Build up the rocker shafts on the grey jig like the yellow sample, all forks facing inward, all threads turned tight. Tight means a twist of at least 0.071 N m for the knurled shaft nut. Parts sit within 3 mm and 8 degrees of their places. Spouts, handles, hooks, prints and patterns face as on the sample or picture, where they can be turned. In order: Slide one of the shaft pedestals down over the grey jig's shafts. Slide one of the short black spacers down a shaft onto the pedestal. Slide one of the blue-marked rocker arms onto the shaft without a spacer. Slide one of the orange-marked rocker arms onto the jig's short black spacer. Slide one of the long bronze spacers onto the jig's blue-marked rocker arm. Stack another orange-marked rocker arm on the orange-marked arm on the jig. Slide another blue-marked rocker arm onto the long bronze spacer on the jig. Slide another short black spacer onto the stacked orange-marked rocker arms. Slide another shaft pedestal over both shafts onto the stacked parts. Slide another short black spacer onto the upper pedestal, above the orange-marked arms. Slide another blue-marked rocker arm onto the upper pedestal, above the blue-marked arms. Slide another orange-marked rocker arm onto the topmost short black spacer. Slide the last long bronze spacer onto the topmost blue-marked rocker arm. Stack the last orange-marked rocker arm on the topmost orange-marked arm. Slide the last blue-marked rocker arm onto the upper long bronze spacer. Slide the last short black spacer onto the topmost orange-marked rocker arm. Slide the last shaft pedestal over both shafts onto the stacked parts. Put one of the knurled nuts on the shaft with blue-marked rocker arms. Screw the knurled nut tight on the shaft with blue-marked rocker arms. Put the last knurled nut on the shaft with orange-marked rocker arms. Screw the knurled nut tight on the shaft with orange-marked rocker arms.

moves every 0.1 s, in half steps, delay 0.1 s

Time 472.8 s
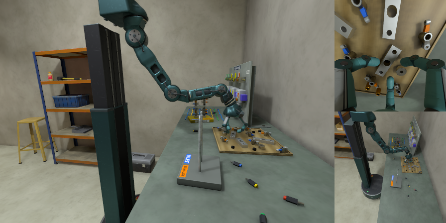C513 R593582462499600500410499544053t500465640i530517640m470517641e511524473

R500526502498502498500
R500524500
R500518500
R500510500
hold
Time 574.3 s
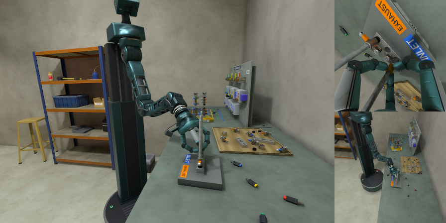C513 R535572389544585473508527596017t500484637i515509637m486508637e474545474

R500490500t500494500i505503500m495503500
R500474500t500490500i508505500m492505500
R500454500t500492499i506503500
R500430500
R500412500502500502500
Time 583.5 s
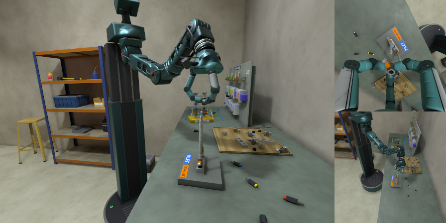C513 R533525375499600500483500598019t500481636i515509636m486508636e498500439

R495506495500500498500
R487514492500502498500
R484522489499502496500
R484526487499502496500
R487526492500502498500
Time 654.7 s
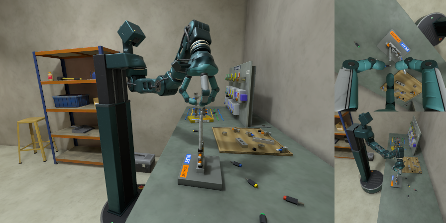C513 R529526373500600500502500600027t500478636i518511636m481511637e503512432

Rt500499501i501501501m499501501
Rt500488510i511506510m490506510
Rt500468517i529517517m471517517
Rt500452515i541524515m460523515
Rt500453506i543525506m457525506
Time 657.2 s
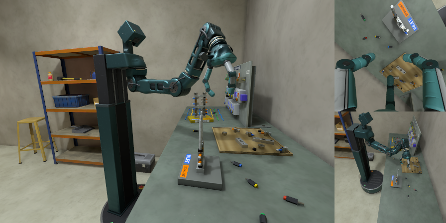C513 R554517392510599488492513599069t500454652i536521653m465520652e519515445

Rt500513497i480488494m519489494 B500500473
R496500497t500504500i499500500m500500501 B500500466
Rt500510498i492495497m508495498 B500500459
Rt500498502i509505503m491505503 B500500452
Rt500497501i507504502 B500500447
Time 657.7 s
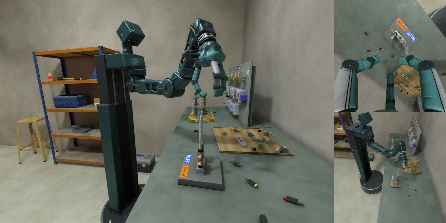C513 R539517379509599487505513599045t500466651i525515650m475515651e511515437

R498500500 B500500441
B500500436
B500500431
B500500427
R498500500 B500500423
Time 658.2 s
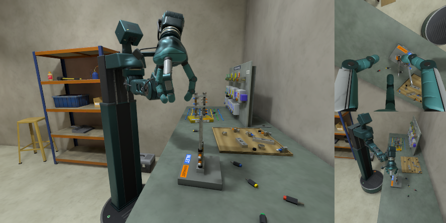C513 R504517359505599485528513595060t500462652i533519653m468519653e491515422

B500500421
B500500419
B500500417
B500500416
B500500416
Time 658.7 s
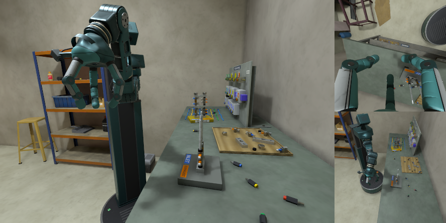C513 R449517346500599484558513580060t500462652i533519653m468519653e455515410

B500500418
B500500419
B500500421
B500500424
B500500428
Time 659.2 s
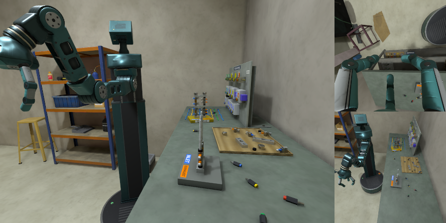C513 R398517351496599485580513559060t500462652i533519653m468519653e424515409

B500500432
R502500500 B500500437
B500500443
B500500448
R502500498 B500500454
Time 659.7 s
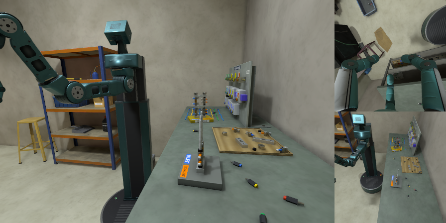C513 R365517364492599486590513541060t500462652i533519653m468519653e404515414

B500500461
B500500469
B500500476
R502498498 B500500483
R504498499 B500500491
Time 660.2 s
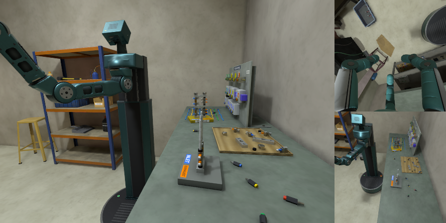C513 R346517374491599487595513529060t500462652i533519653m468519653e390515421

B503500495
B514500493
B525500487
B528500484
B520500488
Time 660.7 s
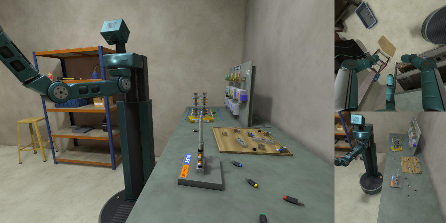C513 R341517371490599487596513526060t500462652i533519653m468519653e387515416

B507500497
R504492513 B500500506
B498500514
B499500522
R500506490 B500500528
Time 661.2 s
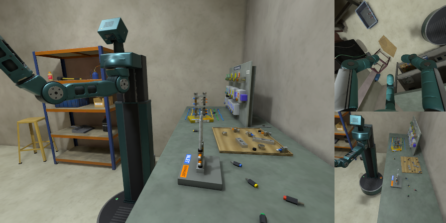C513 R342516367490599487595513527060t500462652i533519653m468519653e385515412

B501500534
R502500498 B500500540
B500500546
B500500551
B500500556
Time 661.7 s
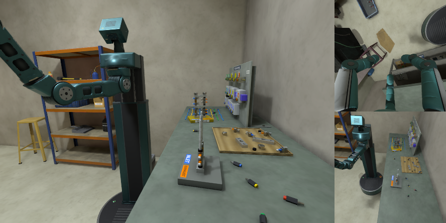C513 R363517354492599486591513541060t500462652i533519653m468519653e398515406

R501502496 B500500561
B500500565
B500500569
R502498502 B500500573
B500500577
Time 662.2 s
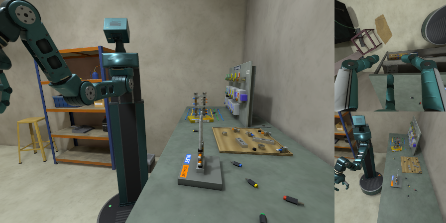C513 R401517340496599485578513561060t500462652i533519653m468519653e422515399

B500500579
B500500581
B500500584
B500500584
B500500585
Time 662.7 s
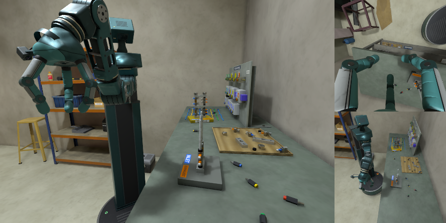C513 R453517336501599484556513582060t500462652i533519653m468519653e454515399

B500500584
B500500584
B500500582
B500500581
B500500579
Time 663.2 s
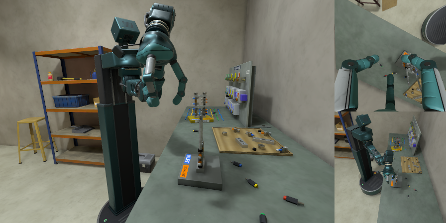C513 R504517350505599485527513595060t500462652i533519653m468519653e485515410

B500500576
B500500573
B500500568
B500500564
B500500559
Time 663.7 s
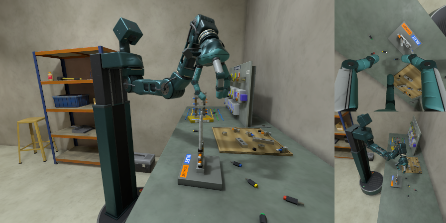C513 R543517374509599487500513599060t500462652i533519653m468519653e509515427

B500500554
B500500549
B500500543
R498500500 B500500537
R498500498 B500500531
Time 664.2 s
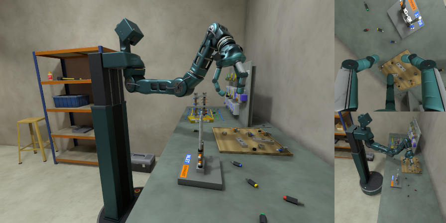C513 R566517396512599489481513597060t500462652i533519653m468519653e523515443

R498500498 B500500524
B500500518
R498500498 B500500511
B501500504
B509500500
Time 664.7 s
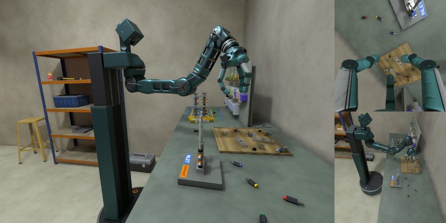C513 R573517405512599490474513596060t500462652i533519653m468519653e528515450

R500500500 B524500499
B535500500
B537500500
B528500500
hold
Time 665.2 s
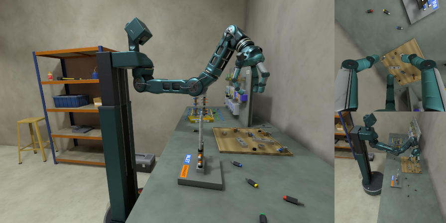C513 R588518402512599490474513596060t500462652i533519653m468519653e540515447

hold
hold
hold
hold
hold
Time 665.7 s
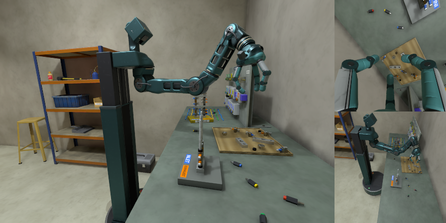C513 R587517402513599490474513596060t500462652i533519653m468519653e543515447

hold
hold
hold
hold
R521520516502498500500
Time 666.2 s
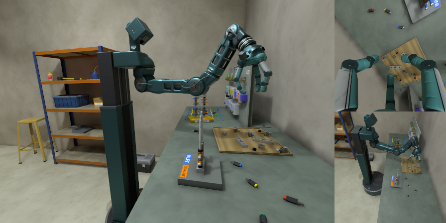C513 R587517402513599490474513596060t500462652i533519653m468519653e543515447

R538540535
R553558554502496502500
R563566565504496503500
R567572567504496503500
R565574567504494503500
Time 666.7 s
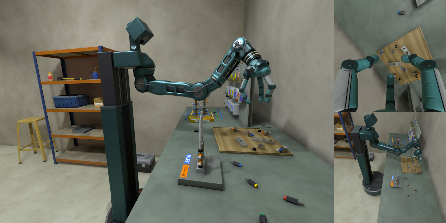C513 R600531414511599493471510595060t500462652i533519653m468519653e547521455

R561576564504494501500
R559578564504496501500
R558584561504496501500
R555588557502496498500
R544596547502496498500
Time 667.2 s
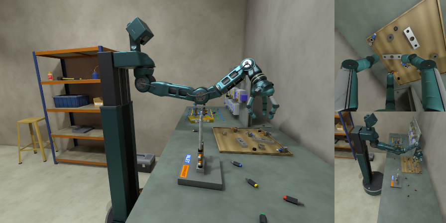C513 R617553432510599497467506594060t500462652i533519653m468519653e551529467

R534600537
R519592520500498500500
R507574507
R500542500
hold
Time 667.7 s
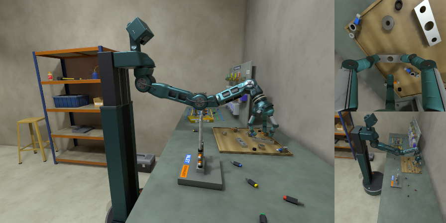C513 R623576438509600498465506594060t500462652i533519653m468519653e550537473

hold
hold
hold
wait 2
R497506493500498500500
R496512489502496500500
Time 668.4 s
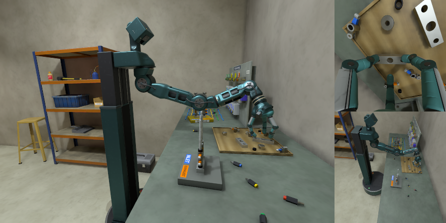C513 R623576438510599497465506593060t500462652i533519653m468519653e550539473

R498518489502496500500
R499524494500496498500
R498524498
R500518500
R500510500
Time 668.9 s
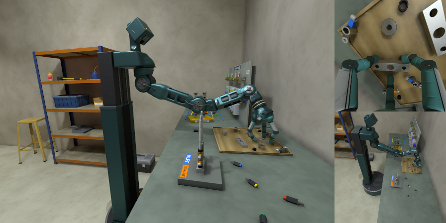C513 R622582436511599498462505592060t500462652i533519653m468519653e548542472

hold
hold
Rt500503500i497498500m503498500
R500500500500500502500t500508500i492496500m508495500
Rt500512500i489494500m510494500
Rt500502500i497498499m503498499
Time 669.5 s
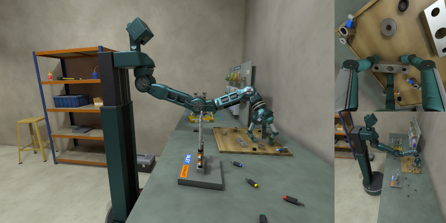C513 R622583436510600498462505592049t500467652i529517653m472516653e548542472

Rt500503500i496498499m504498499
R500500500t500504500i497498500
Rt500503499i497498499m503498499
Rt500502499
Rt500502499i497498499m504498499
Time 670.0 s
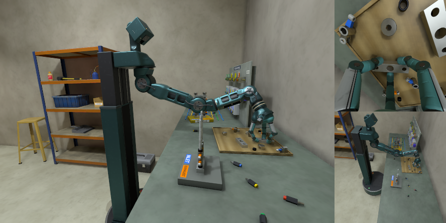C513 R622583436510600498462505592037t500473652i523513652m477513652e548542472

Rt500502500
R495500503
R488500508
R484500511
R481500513
R481500513
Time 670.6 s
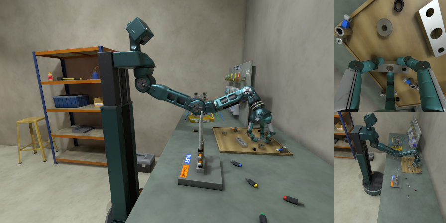C513 R620583438510599498462506592036t500474652i523513652m477513652e547545473

R486500512
R491500506
hold
hold
hold
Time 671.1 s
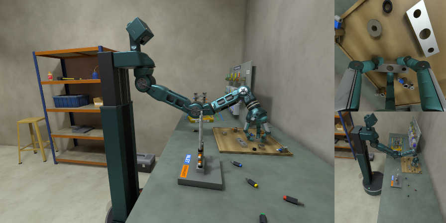C513 R617583440510599498462505592036t500474652i523513652m477513652e545550474

Ri499499500m502499500
Rt500499500i499500500m501500500
Ri501500500m499500500
Rt500498500i502501500m498501500
Rt500497500i502501500m498501500
Rt500497500i503502500m497502500
Rt500492500i508504500m493504500
Rt500492500i508505500m493504500
Rm494503500
Rt500497500
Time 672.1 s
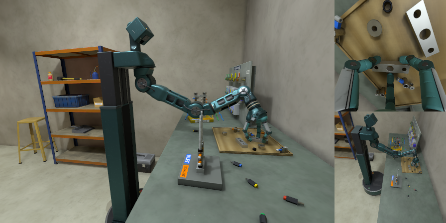C513 R617583440510600498462505592053t500465652i530517652m470517653e545550474

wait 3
R500498500
hold
hold
R500494500
R500486500
R502478498
